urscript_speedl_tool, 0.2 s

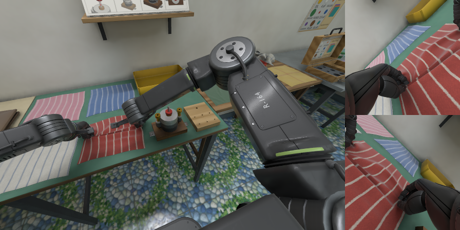R -159 454 380, 0 100 0, -35 0 94, 0, tips 13 40 102, 18 51 104, 4 46 105, -11 46 102, -24 48 92. L -348 453 315, 0 100 0, 35 0 -94, 0, tips 12 -45 100, 23 -48 105, 3 -60 104, -11 -52 102, -23 -54 92. Base. Head -20 45. Camera 466, 0 71 71, 100 0 0

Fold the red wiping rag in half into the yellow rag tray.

speedl(in_tool([0.000, 0.000, 0.000, 0.00, 0.00, 0.00]), a=5) # right
rq_move(255) # right
set_thumb([0.000, 0.000, 0.000]) # right
set_index([0.000, 0.000, 0.000]) # right
set_middle([-0.001, -0.006, -0.002]) # right
set_ring([0.000, -0.010, -0.004]) # right
set_little([0.000, 0.000, 0.000]) # right
speedl(in_tool([0.000, 0.000, 0.000, 0.00, 0.00, 0.00]), a=5) # left
rq_move(255) # left
set_thumb([0.000, 0.000, 0.000]) # left
set_index([0.000, 0.000, 0.000]) # left
set_middle([0.000, 0.000, 0.000]) # left
set_ring([0.000, 0.000, 0.000]) # left
set_little([0.000, 0.000, 0.000]) # left
set_base([0.000, 0.000, 0.00])
set_head([0.00, 0.00])
